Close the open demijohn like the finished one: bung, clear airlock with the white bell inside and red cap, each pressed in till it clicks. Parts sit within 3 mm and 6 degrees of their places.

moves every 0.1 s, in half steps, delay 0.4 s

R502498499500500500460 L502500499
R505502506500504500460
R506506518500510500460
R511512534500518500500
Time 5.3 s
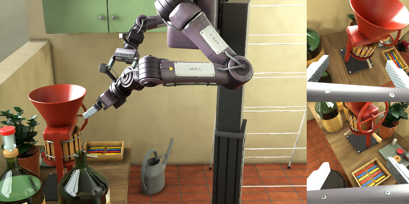C521 R459637700464564432412501548110e557580760 L450631579434562544545485588110e567596564

R516520553502526499460
R520524565502532499466
R523526571500534500500
R525530574500536500500
R527530573502538499500
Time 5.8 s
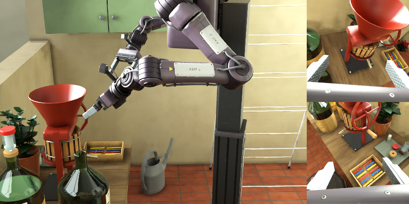C521 R461639706457564436418502557086e561577761 L449631579434562543545485588110e567596564

R525528572502538499500
R527528570502536499500e515454506
R530528571502536499500e503456508
R533530571502536499500e489452511
R533530568502536499500e471454515
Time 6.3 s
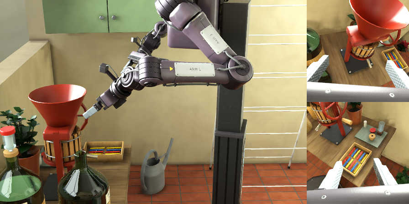C521 R467647726440565454441502581059e573562764 L450631579434562543545485588110e567596564

R533528568502538499500e475468510
R536528569502538499500e490488503
R539530569502536499500e504504499
R540530568502536499500e512512496
R540530568502536499500e518518491 L503498498
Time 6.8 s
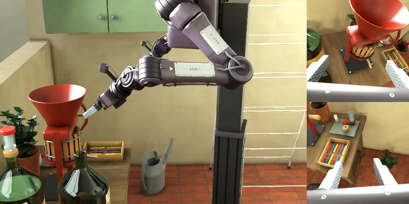C521 R476655746429567478472502596059e571549767 L450631579434562543545485588110e567596564

R542528566502536499500
R542528566502538499500
R546530566502538499500
R546530563502536499500
R545528561502534499500
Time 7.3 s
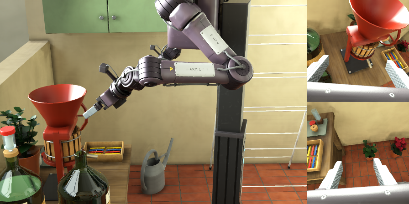C521 R486664765426568504506502600059e572549767 L450631579434562543545485588110e567596564

R546526558502534499500
R537522547502528499500
R526514533502520499500
R515508516502512499500
R505502504
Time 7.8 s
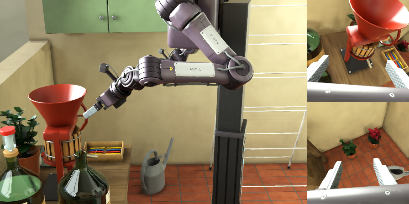C521 R498672784433568529540501592059e579557763 L450631579434562543545485588110e567596564

hold
hold
hold
hold
hold
R502496496
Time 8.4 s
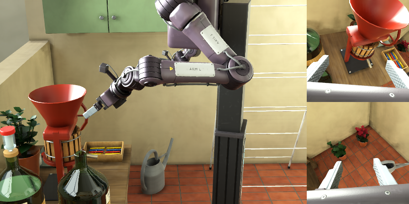C521 R503675790438569538552500586059e583561761 L450631579434562543545485588110e567596564

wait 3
B500499502
B499498508
B498495517
B497492525
B496490533
B495488540
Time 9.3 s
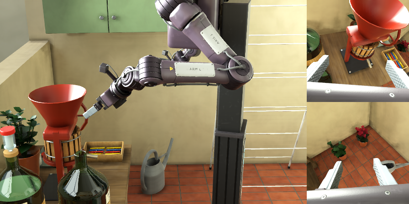C521 R503675790438569538551500586059e582561761 L450631579434562543544485588110e567596564

B494486547
B493483553
B493481560
B493480565
B492479569
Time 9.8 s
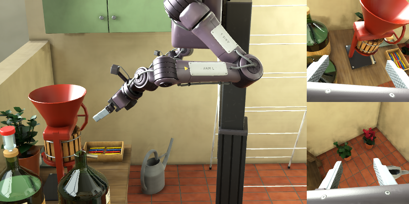C521 R490675788434569531542500591059e572561767 L459631572430562536535485593110e577596570

B492477574
B492476577
B491476579
B491476580
B491475581
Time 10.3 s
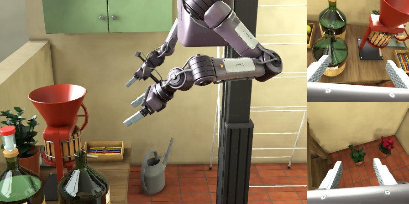C521 R462675779429569515520500598059e547561778 L483631562424562519512485598110e598596587

B491475581
B491475580
B492476578
B492477575
B492478571
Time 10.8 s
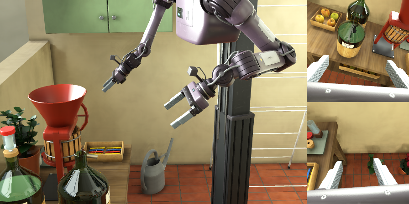C521 R431675757428569492489500599059e512561782 L516631557421562495482485597110e618596616

B492480567
B493481562
B493483557
B494485551
B495487543
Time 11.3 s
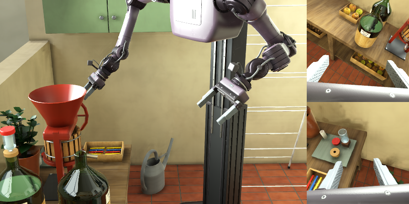C521 R408675729433569472461500592059e478561776 L548630562426562472454485588110e629596648

B496489536
B496491528
B497494520
B498496512
hold
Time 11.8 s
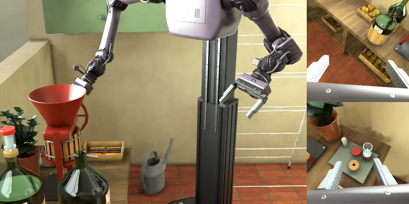C521 R398675705440569458442500582059e456561765 L569630571434562457437485576110e630596672

hold
B500500500
R502502499 L502504499
R501512502e500514500 L501514502e500514500
R501526502e497526500 L501528502e500530500
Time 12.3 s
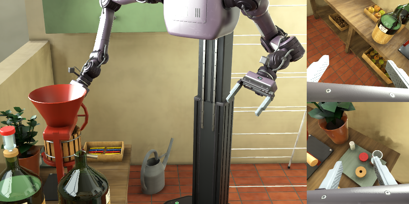C521 R395675697443569454437500578059e449561761 L576631575437562453432485572110e629596680

R502538499e500540500 L503540500e500540500
R502548499e507554502 L503548500e497542502
R503550500e508556504 L503552500e497542502
R503544500e503546500 L503546500e500542500
R503538500e497538500 L503540500e502542499
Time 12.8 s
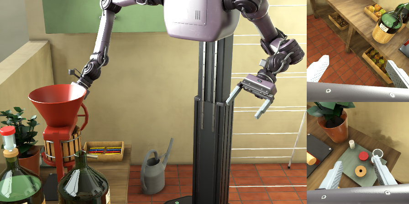C521 R395679697444569454437500578059e450564762 L576634575437562453432485572110e629599680

R502538499e499540498 L503540500e500542500
R502540499e500540500 L503540500e500542500
R503540500e500540500 L503540500e500542500
R503540500e500542500 L503542500e500542500
R503538500e500540500 L503542500e500542500
